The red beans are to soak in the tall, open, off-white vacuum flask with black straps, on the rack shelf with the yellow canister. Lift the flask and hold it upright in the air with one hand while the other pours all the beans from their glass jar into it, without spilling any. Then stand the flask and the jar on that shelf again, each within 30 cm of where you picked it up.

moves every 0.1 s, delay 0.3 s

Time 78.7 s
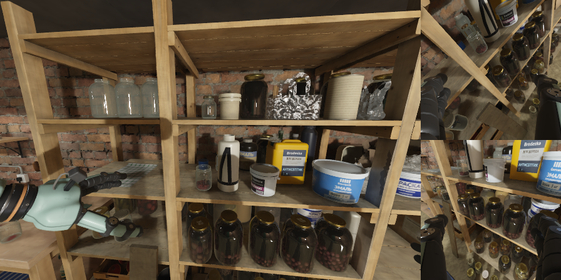C510 R619590313453532582588508547152t500408677i515590678m485590678e572536234 L440562338549549572562539432152t500592677i515409678m485409678e383569212

hold
R496500503t500504500i500497500m500497500 L504500503500499499500t500496500i500504500m500504500
R490500508t500507500i500493500m500493500 L509499509500499498500t500496501i500503501m500503501
R481499515501499500500t500510500i500490500m500490500 L517499517499497496500t500489504i500509503m500509503
R472498521501498500500t500510500i500490500m500490500 L525499524499496493500t500499500i500501500m500501500
R465498526501497499500t500504501i500501500m500501500 L533499530499495491500t500495501i500504501m500504501
R460498530501497499500t500504502i500497501m500497501 L538497534499494490500t500504497i500497498m500497498
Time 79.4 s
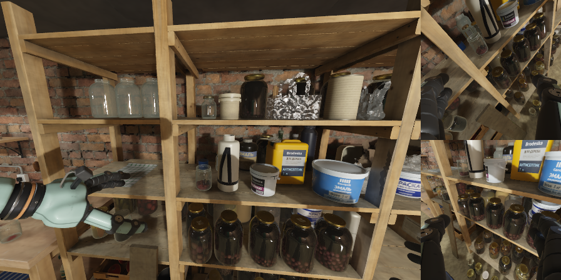C510 R615590317452531582588508548145t500415677i515583679m485583679e569536234 L444562342549548573564537433151t500587678i515413679m485413679e385566215

R458498533502498499500t500496499i500499499m500499499e478499503 L540497535500493490500t500499500i500501500m500501500
R458498533502498500500t500500498e479499504 L541498535501494489500t500504499i500498499m500498499
R457497532501497500500t500502498i500498499m500498499e482499503 L542498534501494489500t500502499
R456497533501497499500t500505500i500497500m500497500e484500502 L543497533501494489500
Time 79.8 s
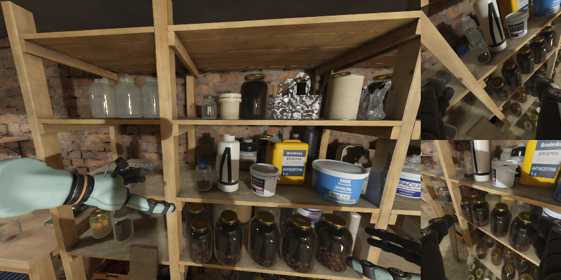C510 R598589329449530581586506551135t500421678i515578679m485578679e561535234 L459561355548543576574526438148t500586677i515415679m485415679e393555224

R459498531502498499500t500505501i500495501m500495501e485500503 L543496530502495490500
R462498529502498500500t500513503i500488502m500488502e488500504 L540497527502496490500
R466498526502498500500t500501500i500499500m500499500e491500504 L536497524502496491500
R472499521t500504500i500496500m500496500 L529498520501497493500
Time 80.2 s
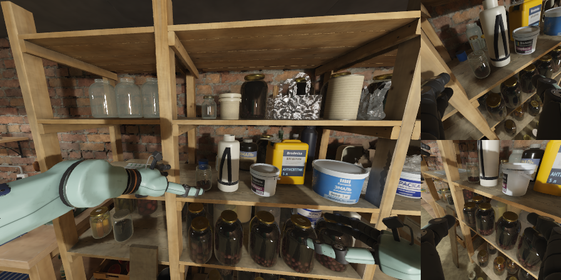C510 R578588345446529579583504555127t500424677i515574678m485574678e554535235 L479559371548535581583513445151t500588676i515414679m485414679e404546235

R478498517501499500500t500494498i500505499m500505499 L524499516501498495500e513493519
R480498515501498500500i500504499m500504499 L521498513502498496500e510494517
R480499514 L520499513502497496500e512494516
R484499512501499500500 L519500514501497497500e513495516
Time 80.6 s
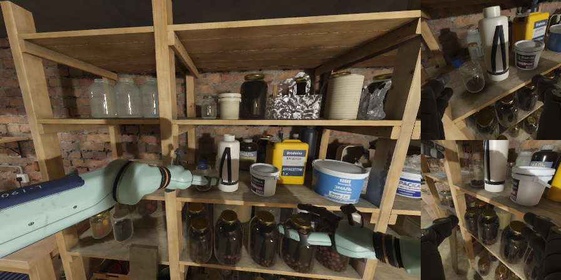C510 R568588353444528578582503557119t500428678i515570679m485570679e551535237 L490559378547530583586507449151t500588676i515414679m485414679e412541244

R487499510 L517501513500498498500e511497517
R488499509 L514501513500498498500e507498518
R488499509 L514501513501497497500
R488499509501499500500 L514501513501497497500
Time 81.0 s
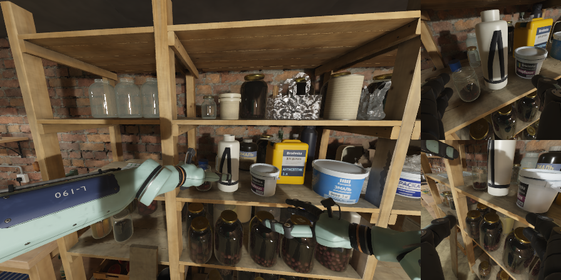C510 R561587358443528577581502559127t500424676i515574678m485574678e550535238 L498559384545527585588504452151t500588676i515414679m485414679e417539252

R489499508 L516500514501497498500
R490500508 L518501518501497499500
R491500508 L519502521501496499500
R493500506500499500500 L517502520501496498500
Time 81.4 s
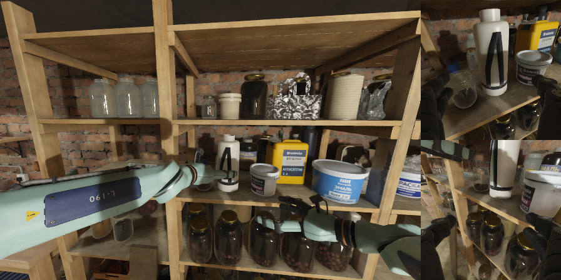C510 R555587362442527577580502560127t500424676i515574678m485574678e550535239 L505559390542525587590501456151t500588676i515414679m485414679e418539262

L514502515500496499500
L509501509
L503500503501499500500
R499499499
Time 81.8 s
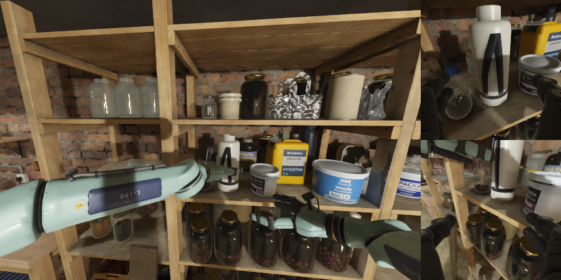C510 R553587364442527577580502560127t500424676i515574678m485574678e551535240 L512560398538525589592500461151t500588676i515414679m485414679e417542279

hold
Lt500499500
L502501504t500495500i500503499m500503499
L504500510t500494500i500504499m500504499
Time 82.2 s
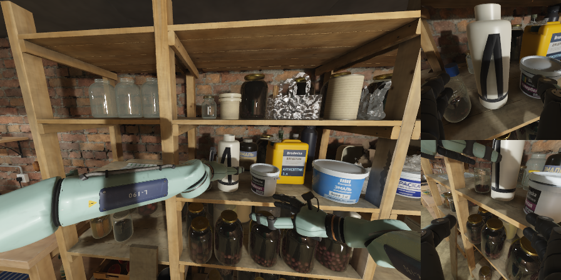C510 R553587364442527577580502560127t500424676i515574678m485574678e551535240 L513560399537524590592500462151t500588676i515414679m485414679e417543281

L507500518i500504500m500504500e501508526
L511500525t500497500i500505500m500505500
L513501531t500498500i500505500m500505500
L515500533t500498500i500505500m500505500
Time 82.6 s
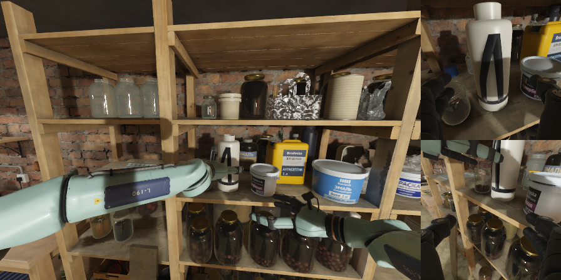C510 R553587364442527577580502560127t500424676i515574678m485574678e550535240 L514560403537524590592500462141t500582677i515418678m485418678e418545287

R500500500 L514499532t500497500i500505500m500505500
L512499530t500497500i500505500m500505500
L510500525t500497500i500505500m500505500
L507500518t500497500i500505500m500505500
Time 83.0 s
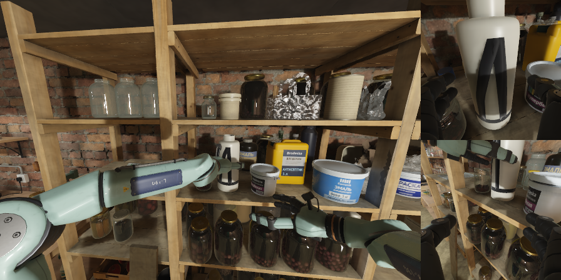C510 R553587364442527577580502560127t500424676i515574678m485574678e550535240 L521561418537525590592500462130t500578677i515425678m485425678e422550302

L504499509t500497500i500505500m500505500
L501499503t500497500i500505500m500505500
L500500500t500496500i500505500m500505500
Lt500496500i500505500m500505500
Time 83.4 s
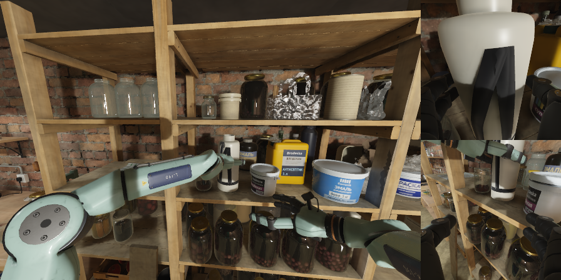C510 R553587364442527577580502560127t500424676i515574678m485574678e550535240 L523561425537524590592500462121t500574677i515431678m485431678e427554310

Lt500496500i500505500m500505500
Lt500496500i500505500m500505500
Lt500496500i500505500m500505500
Lt500496500i500501500m500505500
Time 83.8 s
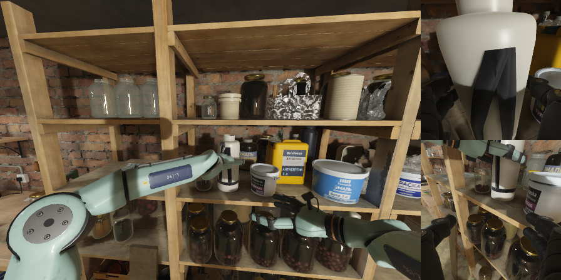C510 R553587364442527577580502560127t500424676i515574678m485574678e551535240 L523561425537524590592500462111t500570677i515436678m485436678e427554310

Lt500496500m500500501
Lt500495500m500499500
Lt500499500i500501500m500502500
Lt500492501i500509501m500510500
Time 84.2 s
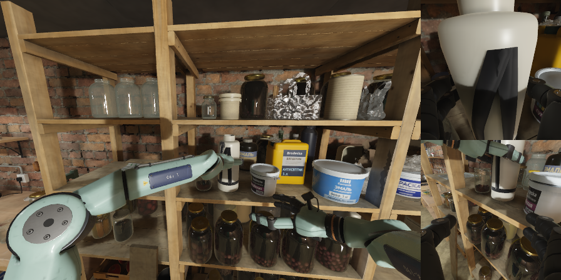C510 R553587364442527577580502560127t500424676i515574678m485574678e551535240 L523561425537524590592500462105t500566677i515438678m485438678e427554310

Lt500483500i500516500m500517500
Lt500477499i500520499m500520499
Lt500477499i500518499
Lt500476499i500519499m500520499
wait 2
L500492499
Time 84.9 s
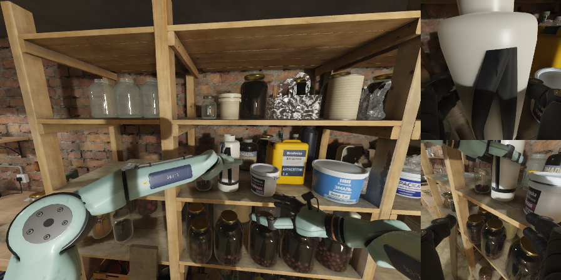C510 R553587364442527577580502560127t500424676i515574678m485574678e551535240 L523561425537524590592500462100t500563677i515440678m485441678e427554310

L499486497
L497482489
L494485479500501500500
L490489468500502500500
L487492460500502500500
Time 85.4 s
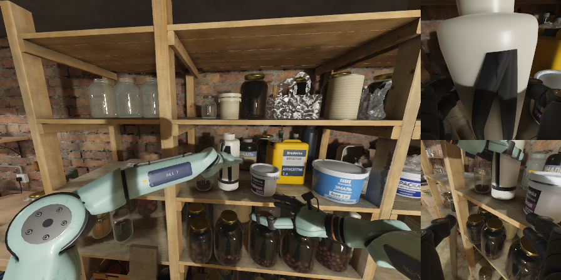C510 R553587364442527577580502560127t500424676i515574678m485574678e550535240 L523557423537524590592500462100t500563677i515440678m485441678e426553308

L485495453500502500500
L485496450500502500500
L485497453499502500500
L486498458499503500500
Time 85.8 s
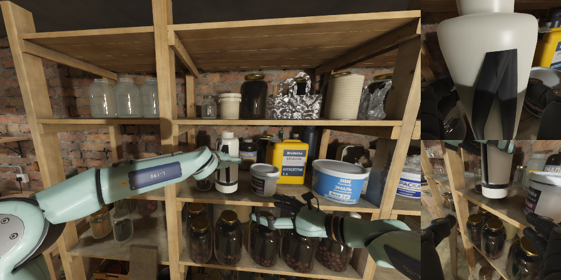C510 R553587364441527577580502560127t500424676i515574678m485574678e551535240 L517554404540524589591500459100t500563677i515440678m485441678e420546292

L487500462500503500500
L487502464500503501500
L487502465499504501500
R499500500 L488502468499504500500
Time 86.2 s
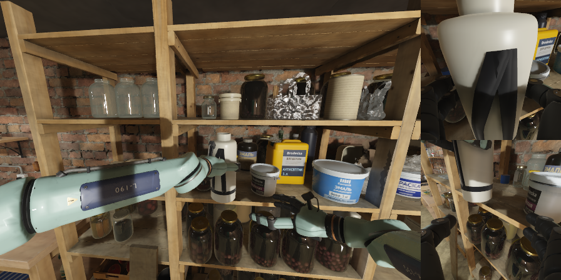C510 R553587364442527577580502560127t500424676i515574678m485574678e551535240 L511554387544523587589500455100t500563677i515440678m485441678e417540267

R496500502501500499500 L488503474499504500500
R493500504501499499500e497501503 L489505478500504500500
R492499505 L489506480500504500500
R493499505501499500500 L490506480499504500500
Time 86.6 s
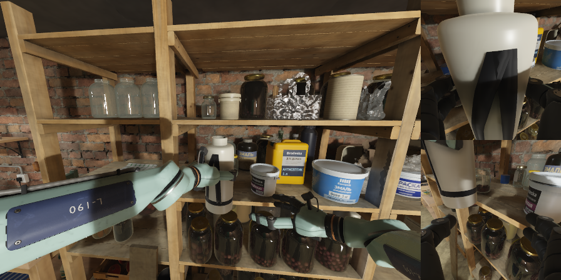C510 R552587365441527577580501561127t500424676i515574678m485574678e551535240 L506556374549524584587500450100t500563677i515440678m485441678e419539246

R491499505 L491506482499505500500
R489499507501499500500 L491507485500505500500e481507493
R488500508501499500500 L491508487500505500500e482507494
R489500507501498500500 L491508487500505501500
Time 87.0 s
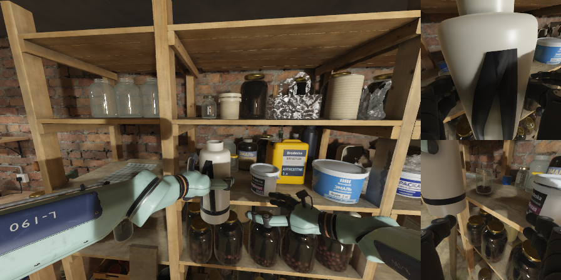C510 R549586367440526576579500562127t500424676i515574678m485574678e550535242 L503558367553524581584500445100t500563677i515440678m485441678e412542239

R489499507501498500500 L492508486500505501500
R488499509502499500500 L491509487499505500500
R486499511 L490510487499506500500
R484499512501499500500e498501508 L490511486500506500500e474515500
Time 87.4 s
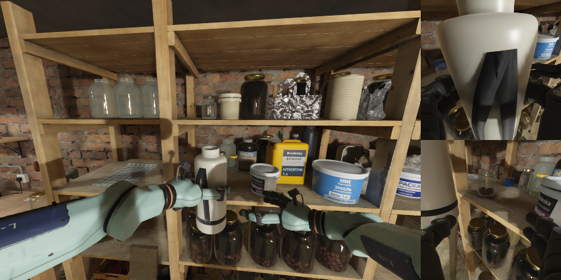C510 R543587371438525575577499564127t500424676i515574678m485574678e552535243 L498563361560524577579500438100t500563677i515440678m485441678e403546237

R483499512 L490512486500506500500e476516499
R484500512 L490511486500506500500e474517501
R482500515501499500500 L489512484500507500500e470520503
R477501521500499500500 L485518480500509500500e464527502
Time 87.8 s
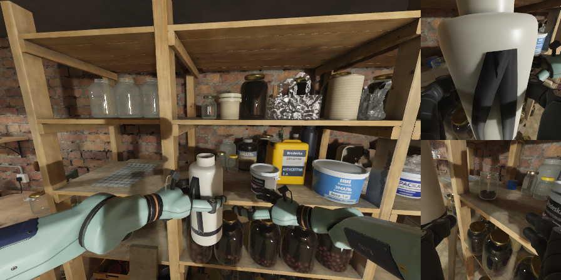C510 R536586376437524574576498565127t500424676i515574678m485574678e552535247 L494569355566524571573500432100t500563677i515440678m485441678e392552237

R473501525 L483523475499511500500e459536502
R468501529499501500500 L480525471499513501500e455544504
R465502532 L478527469500514501500
R465504533499501500500 L479528469500513500500
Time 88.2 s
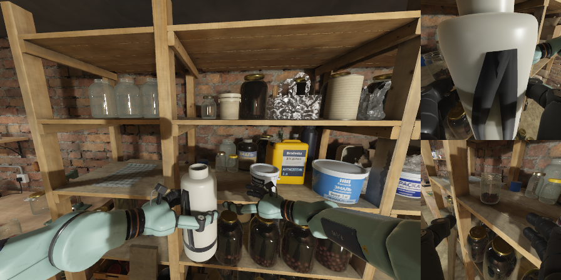C510 R528587384436524573575499566127t500424676i515574678m485574678e549536254 L489576347574524563565500424100t500563677i515440678m485441678e377564238

R469504531499501500500 L482527471499512500500
R476502524499501500500 L486521476499510501500
R484501517 L490514483499507501500
R491500510500501500500 L495508490500504501500
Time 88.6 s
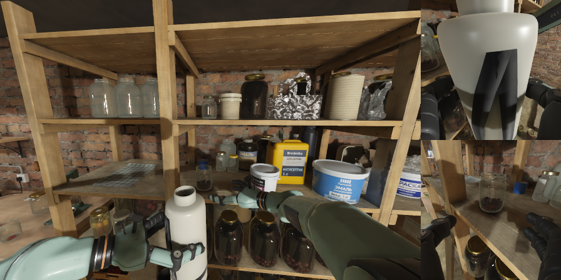C510 R514588397437525573576500565127t500424676i515574678m485574678e536540265 L481588334585523548549500413100t500563677i515440678m485441678e359586239

R496500504 L498502496
R499500500
hold
hold
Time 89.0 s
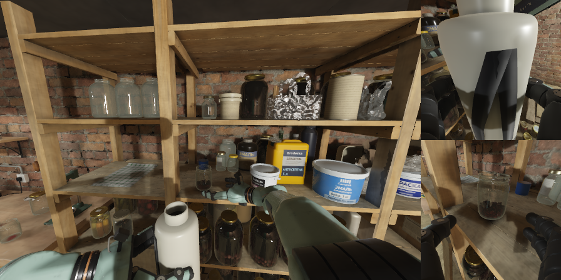C510 R509588403438526574577500564127t500424676i515574678m485574678e531542270 L478593329588524542543500410100t500563677i515440678m485441678e355595239

hold
R496500504t500505500i500498500m500498500
R491500510t500508500i500495500m500495500
R485500518i500495500m500495500
R481500524t500503500i500495500m500495500
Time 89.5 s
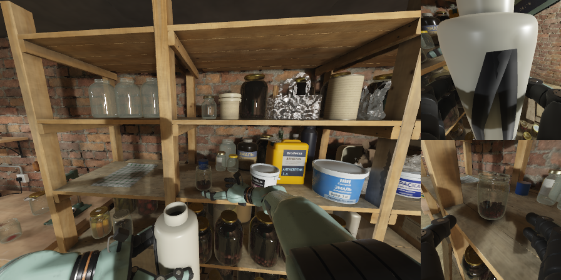C510 R508588403438526574577500564127t500424676i515574678m485574678e530543270 L478593329588524542543500410100t500563677i515440678m485441678e355595239

R478501527i500494500m500494500
R477500527i500494500m500494500
R478500526t500501500i500494500m500494500
R480500523t500503500i500494500m500494500
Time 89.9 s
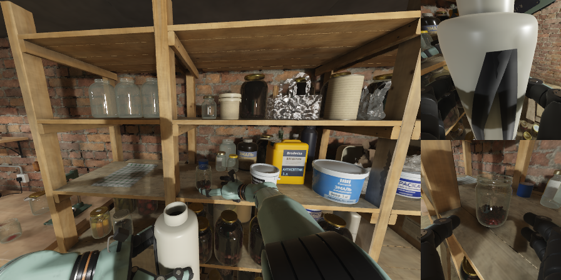C510 R501589411438526574576500564115t500431676i515569678m485569678e523548278 L478593329588524542543500410100t500563677i515440678m485441678e355595239

R485500518t500504500i500494500m500494500
R490499512t500504500i500494500m500494500 L500499499500501500500
R495499505t500504500i500494500m500494500
Rt500504500i500494500m500494500
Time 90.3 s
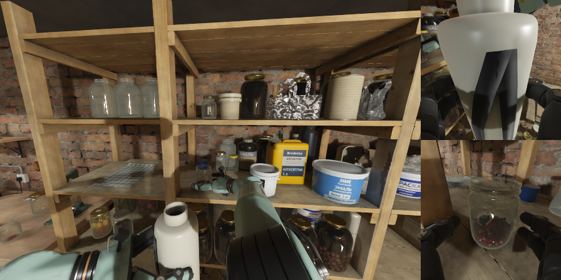C510 R492589422438526574576500565106t500433676i515561678m485561678e518554286 L478593329588524542543500410100t500563677i515440678m485441678e355595239

Rt500504500i500495500m500495500 L500498500
Rt500504500i500495500m500499500
Rt500505500i500495500
Rt500505500i500499500
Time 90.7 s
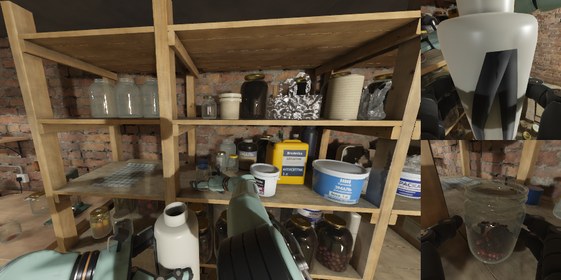C510 R490589424438526574577500564094t500438676i515555678m485555678e517555287 L478593329588524541542500409100t500563677i515440678m485441678e355595240

Rt500505500
Rt500504500i500501500
Rt500505500
Rt500505500
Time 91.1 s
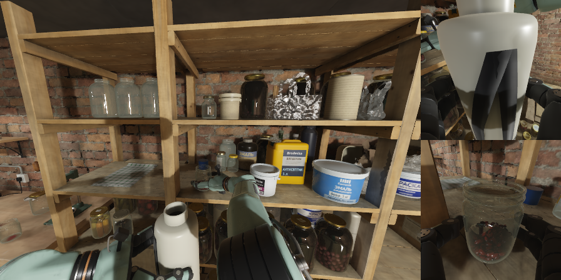C510 R490589424438526574577500564085t500446676i515553678m485554678e517555287 L478593329588524541542500409100t500563677i515440678m485441678e355595240

R501500500t500505500
Rt500501500i500499500m500499500
Rt500508499i500492500m500492500
Rt500517498i500485499m500486499
Rt500523496i500481498m500482498
Rm500483499
Rt500524496i500481498m500481498
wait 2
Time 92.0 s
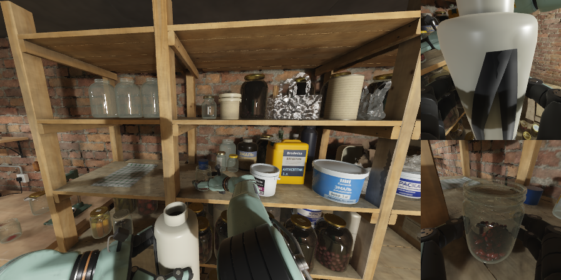C510 R491589424438526574577500564078t500450676i515550678m485552678e517555287 L478593329588524541542500409100t500563677i515440678m485441678e355595239

R501499499
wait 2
R501492499
R503485497
R507483492
R513486486500499500500
R521490477500498500500
R528492470500498500500
